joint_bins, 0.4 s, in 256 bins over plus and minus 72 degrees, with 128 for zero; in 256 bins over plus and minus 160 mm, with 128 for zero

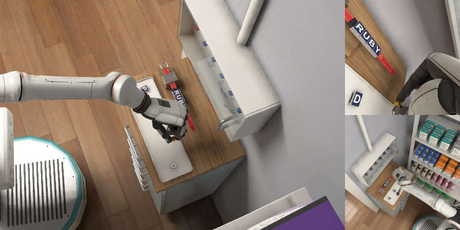R joints -5 23 95 134 -34 -140, 765 -51 87, 8 -50 -86, 100 9 4, 0, tips 20 51 176, 23 80 178, 9 64 89, -15 61 79, -31 59 72. Torso joints 577. Base. Camera 652 -423 1361, 9 33 -94, 99 -16 4

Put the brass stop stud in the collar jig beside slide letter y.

120 131 123 132 130 120 1 128 128 128 128 128 128 128 128 128 128 128 128 128 128 128 128 128 128 128
